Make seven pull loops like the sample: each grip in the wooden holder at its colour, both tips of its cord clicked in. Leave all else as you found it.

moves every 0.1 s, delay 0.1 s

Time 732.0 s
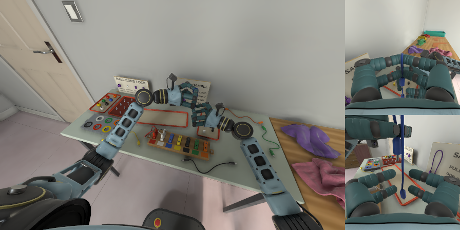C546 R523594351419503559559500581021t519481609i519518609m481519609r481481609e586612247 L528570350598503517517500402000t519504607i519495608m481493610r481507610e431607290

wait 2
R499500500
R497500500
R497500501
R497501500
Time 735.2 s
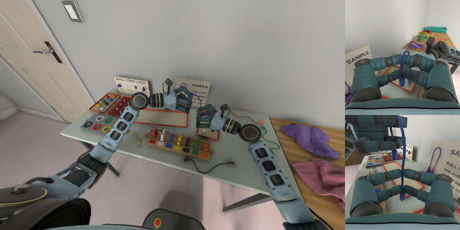C546 R528593345420510560560500580000t519493609i519508610m481507609r481494609e592611242 L523576348598509518519500402000t519504607i519495608m481493610r481507610e426608286

R507497473495501493500m500482482r500518482 L494534486498499509500
R502497476495501493500 L499531485499498509500
R498498481496500494500t500513489i500481483m500483484r500517484 L503526486499498508500
R497498487497500496500i500482484m500484485r500516485 L504517489
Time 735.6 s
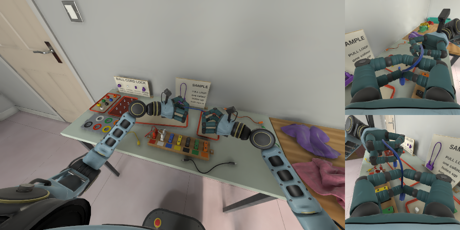C545 R531592336423520560561500579000t519493609i519508609m481507609r481494609e599608236 L520587344596519520520500402000t519504607i519495608m481493610r481507610e420609282

Ri500481483m500483484r500517484 L502510494499500503500
L501504497
Ri500481482
Rt500514488i500480482m500482483r500517483
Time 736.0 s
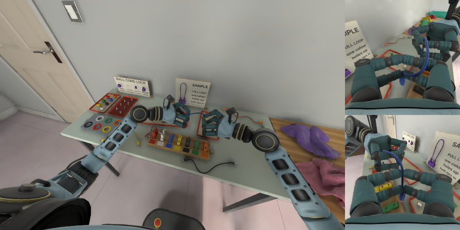C545 R531592333423524560561500579000t519493609i519508609m481507609r481494609e601607235 L521592342595524521521500402000t519504607i519495608m481493610r481507610e419610280

Rr500518483
Ri500480481m500482482r500518482 B499501500
B494508500
B486520500
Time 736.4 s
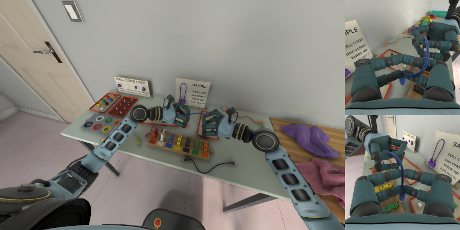C545 R531592333423524559561500579000t519493609i519508609m481507609r481494609e601607235 L520592341595524520521500402000t519504607i519495608m481493610r481507610e419610281

B478531500
B476534500
B480527500
B490514500
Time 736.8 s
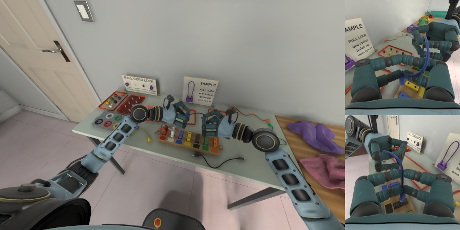C545 R528591331423524559561500579000t519493609i519508609m481507609r481494609e601607234 L518591339595524521521500402000t519504607i519495608m481493610r481507610e419610279

hold
hold
hold
hold
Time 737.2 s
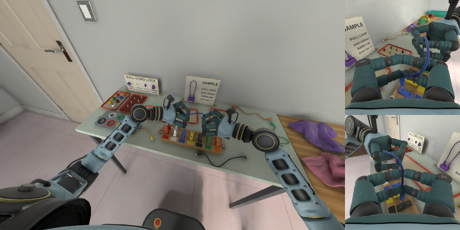C546 R534589333423524559560500580000t519493609i519508609m481507609r481494609e605604235 L524589341595524521522500402000t519504607i519495608m481493610r481507610e423607278

hold
hold
hold
hold
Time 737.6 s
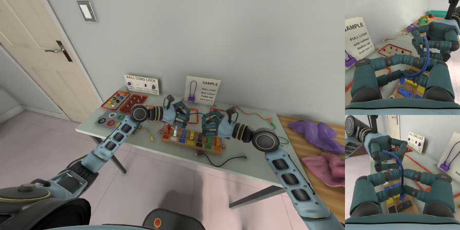C546 R534589333423524559560500580000t519493609i519508609m481507609r481494609e605604235 L523589341595524521522500402000t519504607i519495608m481493610r481507610e423607279

R500507499 L500509499
R500514499 L501519499
R500521499 L501528499
R500523499 L501532499
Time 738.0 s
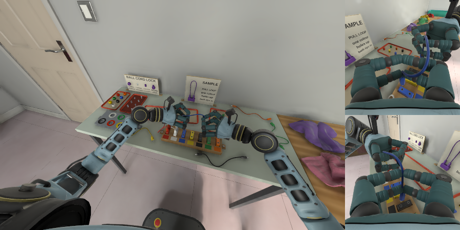C546 R534591333423524558560500580000t519493609i519508609m481507609r481494609e605604235 L524592341595524521522500402000t519504607i519495608m481493610r481507610e423607278

R501521499 L500529499
R500517499 L500523499
R500511499 L500514499
hold
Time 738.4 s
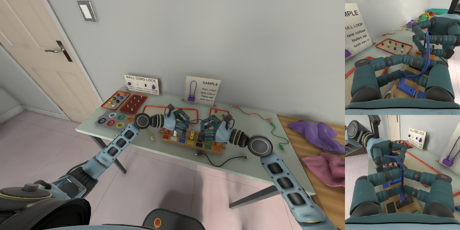C546 R534598333422524558560500580000t519493609i519508609m481507609r481494609e604606232 L524601341595524521522500402000t519504607i519495608m481493610r481507610e423609274

hold
hold
L499501499
hold
hold
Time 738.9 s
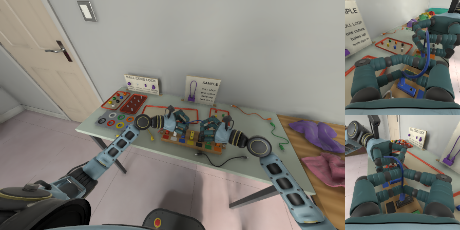C546 R534598333423524559560500580000t519493609i519508609m481507609r481494609e604606232 L524602341595524522522500402000t519504607i519495608m481493610r481507610e423610274

L501502500
L502503501
L503505502
L503505501
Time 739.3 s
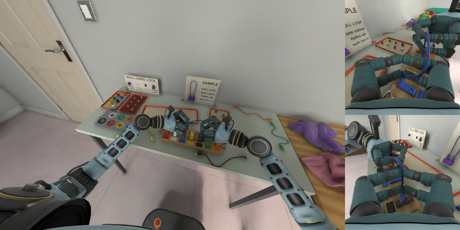C546 R534598333423524559560500580000t519493609i519508609m481507609r481494609e604606232 L524602341595524522522500402000t519504607i519495608m481493610r481507610e424610274

L502506500
L502506499
L501506499
L501506500
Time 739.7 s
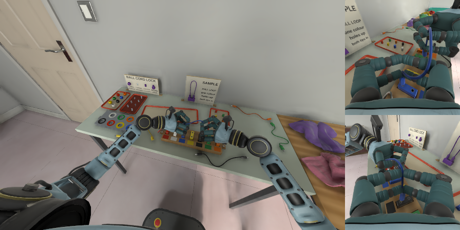C546 R534598333423524559560500580000t519493609i519508609m481507609r481494609e604606232 L525604341595524521522500402000t519504607i519495608m481493610r481507610e424610274

L500505500
L500505499
Lt500490492i500516486m500518482r500482482
Lt500489491i500517484m500520480r500480480
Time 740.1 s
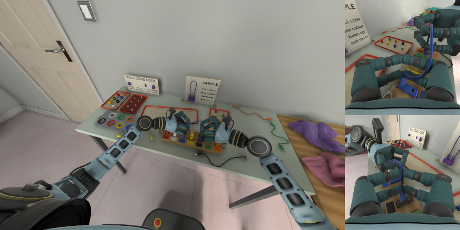C546 R534598333423524559560500580000t519493609i519508609m481507609r481494609e604606232 L525605342595524522522500402000t519504607i519495608m481493610r481507610e425610274

hold
hold
L497502498
L495502497
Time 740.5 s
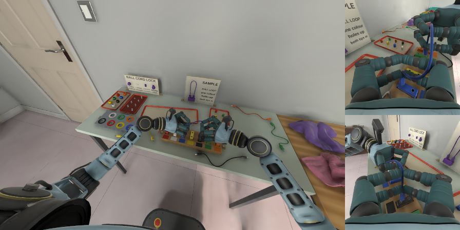C546 R534598333423524559560500580000t519493609i519508609m481507609r481494609e604606232 L525606342595524522522500403000t519504607i519494608m481493610r481507610e425610273

hold
L497503498
L499506499
L500509499
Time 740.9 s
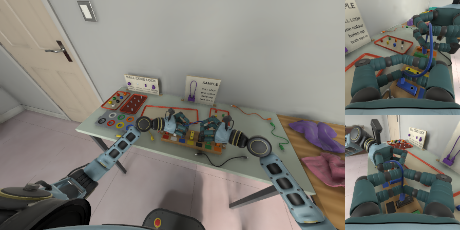C546 R534598333423524559560500580000t519493609i519508609m481507609r481494609e604606232 L524606341595524522522500403000t519504607i519494608m481493610r481507610e424610273

L500511499
L500512499
L500512500m500519481r500481481
L500509500
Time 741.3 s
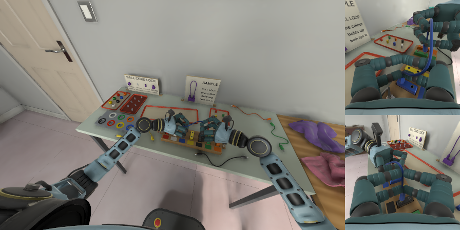C545 R531598335423524560561500579000t519493609i519508609m481507609r481494609e599606233 L521607343595524520521500402000t519504607i519494608m481493609r481507609e420610276

hold
hold
hold
Rt500507505i500494502
hold
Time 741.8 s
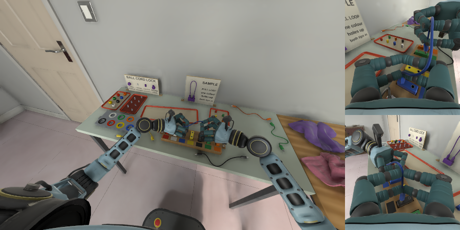C545 R531598335423524560561500579000t519493610i519508610m481507609r481494609e599606233 L521607343595525520521501402000t519504607i519494608m481493609r481507609e420610276

Rt500505506i500494502
Rt500500507i500494502
Rt500498507i500494502
Rt500496507i500494502
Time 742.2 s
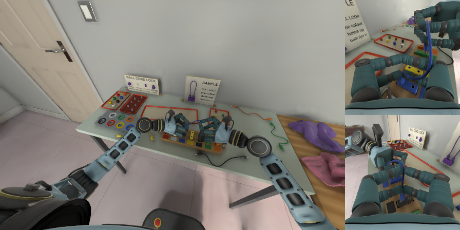C545 R531598335423524560561500579000t519494620i519510618m481507609r481494609e599606233 L521607343595525520521501402000t519504607i519494608m481493609r481507609e420610276

Rt500494507i500495502
Rt500492507i500497503
Ri500500503
Ri500502504
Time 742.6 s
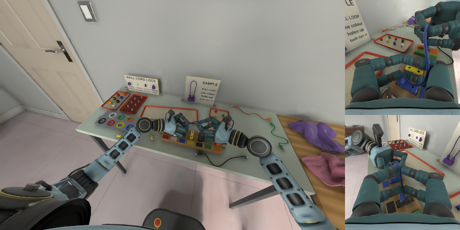C545 R531598335423524560561500579004t519485629i519505621m481507609r481494609e599606233 L521607343595525520521501402000t519504607i519494608m481493609r481507609e420610276

Ri500504504 L499508499
Ri500504504
Ri500504504
Ri500504503
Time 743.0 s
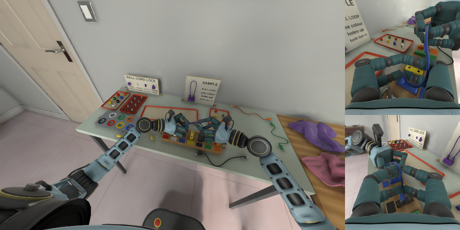C545 R531598335423524560561500579009t519483631i519509625m481507609r481494609e599606233 L521607343595525520521501402000t519504607i519494608m481493609r481507609e420610276

Ri500504503
Ri500504503
R500502502i500504503
Ri500504503
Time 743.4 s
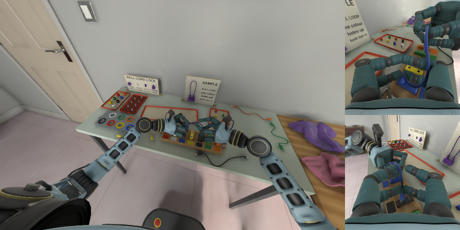C545 R531598335423524560561500579014t519483631i519513629m481507609r481494609e599606233 L521607343595525520521501402000t519504607i519494608m481493609r481507609e420610276

hold
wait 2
L499505499t500491492i500515486m500517484r500483484
L499502499t500500497i500505494m500507492r500493492
L499500499t500511501i500492500m500494498r500506498
